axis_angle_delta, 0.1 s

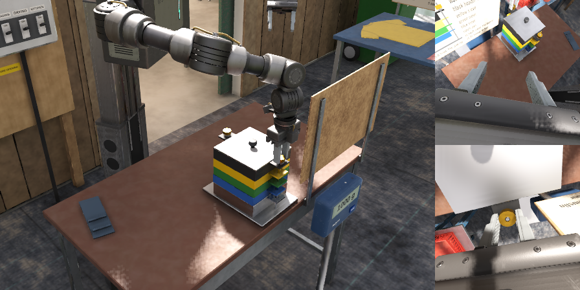R 624 -249 226, -1 2 -100, 41 91 1, 29. L 487 210 479, 20 -67 -71, -96 -28 0, 71. Base. Camera 852 -1424 1049, -29 78 -55, 93 36 1

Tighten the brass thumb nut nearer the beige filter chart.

right position: -0.1 0.0 0.0; rotation: 0.00 0.00 -1.00 22.0; gripper: 2.4
left position: 0.0 0.0 0.0; rotation: -0.02 -1.00 -0.01 0.1
base: 0.0 0.0 0.0
